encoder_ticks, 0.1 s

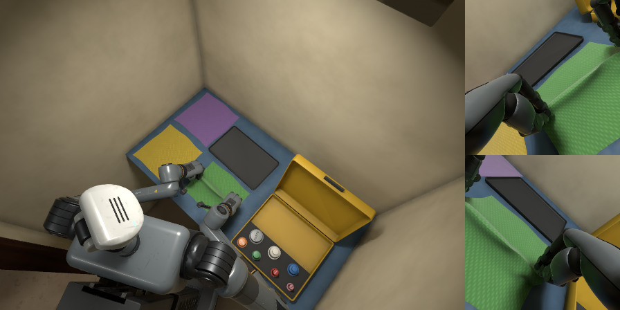R joints -19 47 -49 134 -24 -79 83, 334 -186 54, 0 0 -100, 93 -36 0, 0, tips 14 47 121, 24 50 125, 6 55 122, -14 42 57. L joints 10 31 -57 119 5 -64 34, 422 -4 55, 1 0 -100, -82 57 -1, 0, tips 14 -40 121, 23 -46 123, 6 -54 120, -14 -43 57. Torso joints 731. Camera 33 -280 1261, 41 11 -91, 26 -96 0
1828,2580,1490,3576,1775,1154,2991,0,14,47,121,24,50,125,6,55,122,-14,42,57,2158,2401,1398,3397,2103,1323,2430,0,14,-40,121,23,-46,123,6,-54,120,-14,-43,57,731

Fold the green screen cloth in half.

1828,2580,1490,3576,1775,1154,2991,0,21,71,108,22,31,116,6,46,117,-14,43,56,2158,2401,1398,3397,2103,1323,2430,0,20,-64,110,22,-31,115,6,-49,118,-14,-43,56,731
